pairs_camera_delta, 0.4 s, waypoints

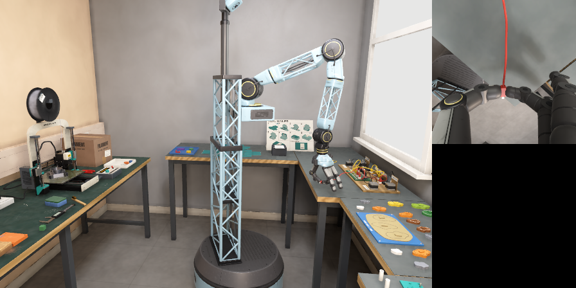R 613 225 1713, 6 98 21, 58 14 -81, 5, tips 0 -16 157, 30 100 175, 0 12 159, -30 99 175. Base. Camera 635, 0 -98 -21

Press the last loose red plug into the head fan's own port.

position x=-26 y=-8 z=+14 rotation rx=-0.1 ry=+5.8 rz=+5.2 grip=-5 thumb thumb_x=+0 thumb_y=+7 thumb_z=-4 index index_x=+0 index_y=+0 index_z=+0 middle middle_x=+0 middle_y=-9 middle_z=-5 ring ring_x=+0 ring_y=+0 ring_z=+0 | base forward=+0 left=+0 turn_left=+0.0
